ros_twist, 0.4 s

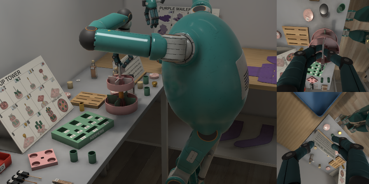R 338 -330 307, -1 0 -100, -72 69 1, 46, tips 0 -32 145, 12 31 147, -12 31 147. L 344 56 210, 5 8 -100, -100 0 -5, 0, tips 0 8 145, 12 -7 146, -12 -7 146. Base. Camera -414 1702 914, 35 -84 -42, -93 -37 -4

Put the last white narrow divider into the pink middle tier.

right_twist: {linear: {x: 0.000, y: 0.000, z: 0.000}, angular: {x: 0.00, y: 0.00, z: 0.00}}
right_gripper: {position: 0.046}
right_thumb: {thumb_x: 0.000, thumb_y: 0.000, thumb_z: 0.000}
right_index: {index_x: 0.000, index_y: 0.000, index_z: 0.000}
right_middle: {middle_x: 0.000, middle_y: 0.000, middle_z: 0.000}
left_twist: {linear: {x: -0.003, y: 0.003, z: -0.023}, angular: {x: 0.01, y: -0.03, z: 0.00}}
left_gripper: {position: 0.000}
left_thumb: {thumb_x: 0.000, thumb_y: 0.000, thumb_z: 0.000}
left_index: {index_x: 0.000, index_y: 0.000, index_z: 0.000}
left_middle: {middle_x: 0.000, middle_y: 0.000, middle_z: 0.000}
cmd_vel: {linear: {x: 0.000, y: 0.000}, angular: {z: 0.000}}
